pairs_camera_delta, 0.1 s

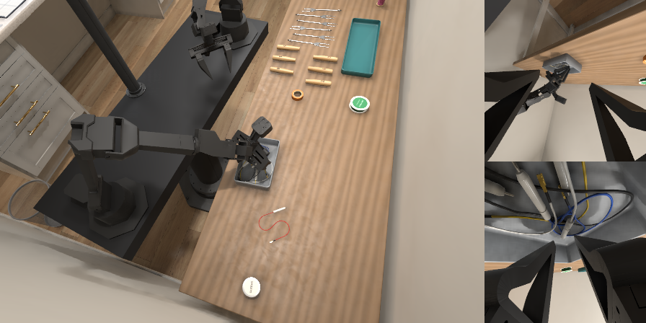R 77 -35 898, 56 -1 83, -62 -67 41, 26. L -75 -307 908, 36 91 20, 92 -38 9, 66. Camera 818, -11 -46 -88

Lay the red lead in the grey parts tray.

R: position x=+1 y=-3 z=-14 rotation rx=+0.2 ry=+0.1 rz=+0.2 | L: position x=+0 y=+0 z=+0
